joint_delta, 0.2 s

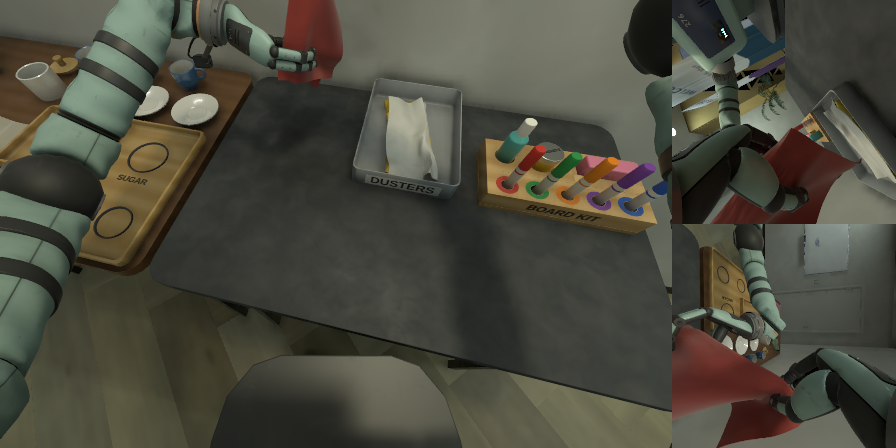R joints 113 34 -54 54 123 -71 -46, 677 38 375, 62 18 -76, -16 98 11, 0, tips 14 37 103, 18 47 104, 3 49 104. L joints 74 37 -26 66 148 -92 -112, 635 56 215, 52 -78 -35, 83 56 0, 34, tips 13 -16 105, 17 -67 106, 4 -57 105. Torso joints 172. Base. Head 0 49. Camera 183 1 468, 48 0 -88, 0 -100 0

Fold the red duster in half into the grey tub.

Rt501510496i499492497m500497499 L500500500500500500500492t500496500i500506500m500505500 B500500500 E500500
